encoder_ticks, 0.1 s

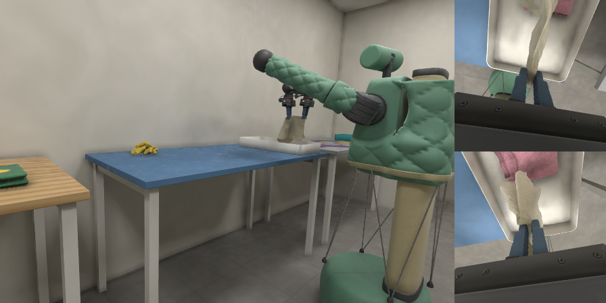R joints 111 39 -98 109 113 -92 -111, 681 -103 1047, -13 0 -99, 1 -100 -1, 8. L joints 118 20 -98 119 -73 80 -83, 561 -105 1048, 12 0 -99, 1 -100 0, 13. Torso joints 546. Base. Camera -360 1498 1040, 71 -69 -14, -69 -73 4
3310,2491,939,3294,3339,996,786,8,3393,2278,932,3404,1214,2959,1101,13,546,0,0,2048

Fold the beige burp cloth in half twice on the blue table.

3310,2493,939,3294,3338,996,784,6,3393,2276,932,3402,1215,2960,1102,6,546,0,0,2048
